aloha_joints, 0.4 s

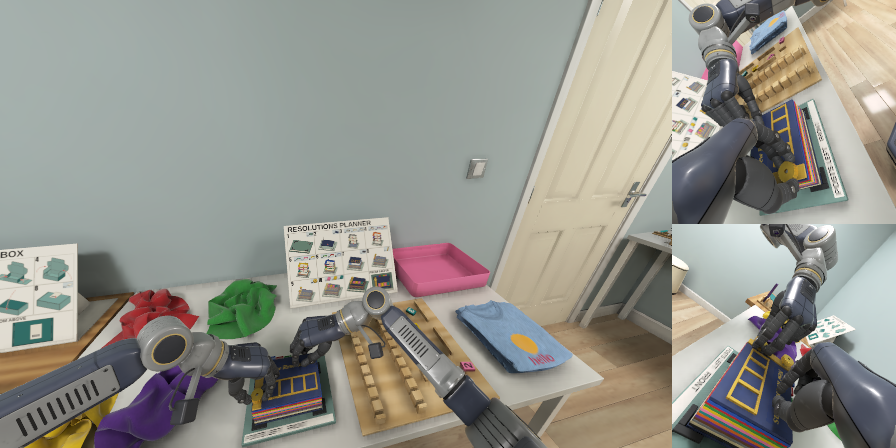R joints 32 47 -56 78 95 -75 -65, 493 -13 83, 1 44 -90, 0 90 44, 0, tips 15 39 122, 16 59 125, 6 44 74, -10 40 66, -22 39 59. L joints 49 85 -95 102 100 -53 -29, 438 87 86, 0 1 -100, -25 97 1, 18, tips 15 -30 124, 25 -63 125, 6 -64 124, -10 -41 57, -21 -40 52. Torso joints 478. Base. Head -12 24. Camera 120 -20 615, 89 -19 -41, -21 -98 0
[0.856, 1.480, -1.662, 1.772, 1.752, -0.925, -0.504, 0.19, 0.015, -0.030, 0.124, 0.025, -0.063, 0.125, 0.006, -0.064, 0.124, -0.010, -0.041, 0.057, -0.021, -0.040, 0.052, 0.562, 0.827, -0.981, 1.357, 1.665, -1.313, -1.129, 0.00, 0.015, 0.039, 0.122, 0.016, 0.059, 0.125, 0.006, 0.044, 0.074, -0.010, 0.040, 0.066, -0.022, 0.039, 0.059, 0.478, 0.000, 0.000, 0.000, -0.210, 0.420]

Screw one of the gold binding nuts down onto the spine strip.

[0.615, 1.409, -1.543, 1.383, 2.041, -1.440, -1.403, 0.03, 0.015, -0.041, 0.121, 0.023, -0.056, 0.123, 0.006, -0.058, 0.122, -0.011, -0.044, 0.056, -0.021, -0.041, 0.051, 0.556, 0.812, -0.993, 1.337, 1.651, -1.307, -1.151, 0.27, 0.013, 0.011, 0.127, 0.016, 0.059, 0.125, 0.006, 0.043, 0.074, -0.010, 0.040, 0.065, -0.022, 0.039, 0.059, 0.478, 0.000, 0.000, 0.000, -0.210, 0.418]
